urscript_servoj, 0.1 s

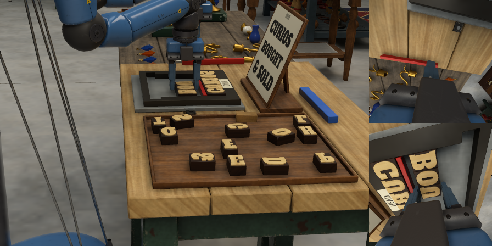R joints -31 7 95 0 -101 128, 423 -10 32, 0 1 -100, -99 13 0, 54. L joints 5 15 93 0 -108 -102, 520 250 82, 0 0 -100, -99 13 0, 0. Torso joints 739. Base. Camera 39 -1546 536, 23 90 -36, 97 -24 2
servoj([-0.5367, 0.1221, 1.6510, 0.0049, -1.7711, 2.2346]) # right
rq_move(109) # right
servoj([0.0803, 0.2562, 1.6292, 0.0034, -1.8851, -1.7776]) # left
rq_move(255) # left
set_torso([0.739])
set_base([0.000, 0.000, 0.0000])

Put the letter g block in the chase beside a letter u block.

servoj([-0.5364, 0.1264, 1.6885, 0.0048, -1.8128, 2.2344]) # right
rq_move(82) # right
set_base([0.000, 0.000, -0.0001])
